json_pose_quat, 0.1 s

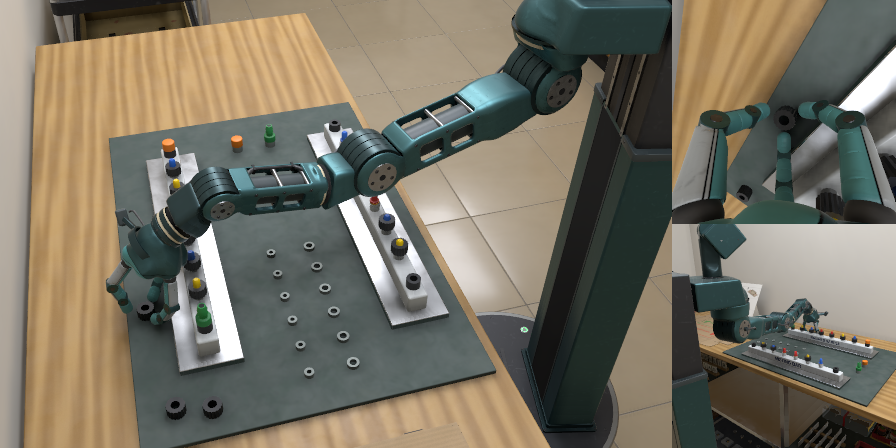R 752 289 892, 28 8 -96, -92 -25 -29, 40, tips 0 -28 152, 25 14 152, -24 14 152. Base. Camera 468 1140 1804, -2 -75 -66, -100 3 0
{"arm": {"position": [0.752, 0.289, 0.892], "rotation": [0.118, -0.787, 0.600, -0.089], "gripper": 0.040, "thumb": [0.000, -0.028, 0.152], "index": [0.025, 0.014, 0.152], "middle": [-0.024, 0.014, 0.152]}, "base": [0.000, 0.000, 0.000]}

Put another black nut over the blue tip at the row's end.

{"arm": {"position": [0.752, 0.289, 0.887], "gripper": 0.041, "thumb": [0.000, -0.027, 0.152], "middle": [-0.025, 0.014, 0.152]}}
